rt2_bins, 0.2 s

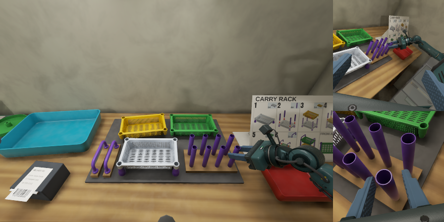R 469 -270 893, 59 49 -64, 64 -77 0, 42. L 236 273 1182, 49 -83 -25, -81 -55 22, 110. Base. Head 0 36. Camera 117 0 1352, 81 0 -59, 0 -100 0

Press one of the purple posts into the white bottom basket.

0 128 128 128 128 128 128 233 128 128 128 128 128 128 0 128 128 128 128 128
